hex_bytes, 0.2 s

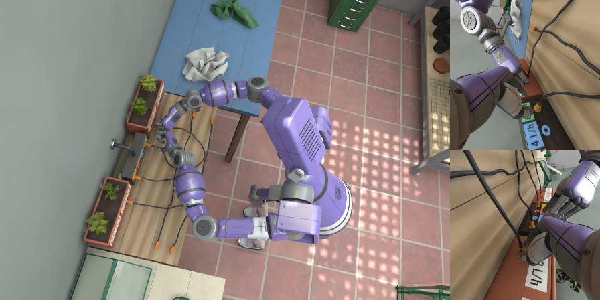R -121 1485 723, -74 65 18, -24 0 -97, 2, tips 16 35 124, 16 59 125, 7 45 63, -10 43 56. L -110 1446 610, -75 64 13, -17 0 -99, 16, tips 15 -25 124, 15 -68 125, 6 -44 74, -10 -41 66. Base. Camera 1541, 12 92 38, 99 -13 0

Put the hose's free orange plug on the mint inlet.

7EA7EB81D800800800FE7800800800800800800800800800800800800800800800800800800D54800800800800800800800800800800800800800800800
